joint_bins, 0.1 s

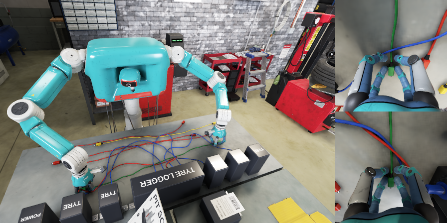R joints 49 48 -67 83 67 -74 89, 471 -300 834, -1 -3 -100, 71 -70 2, 20, tips 0 -16 123, 17 0 124, 0 18 124, -19 0 124. L joints 22 60 -38 93 60 -79 74, 405 440 834, 1 3 -100, -69 -73 -3, 25, tips 0 19 123, 20 0 123, 0 -19 123, -20 0 123. Torso joints 545. Base. Camera 960 -128 1591, -74 30 -60, 34 94 6

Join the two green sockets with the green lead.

131 127 124 126 129 128 131 14 128 132 126 122 128 125 128 121 125 134 128 125 129 127 127 128 126 127 129 31 128 127 129 129 128 129 128 127 130 127 128 130 128 128 128 128
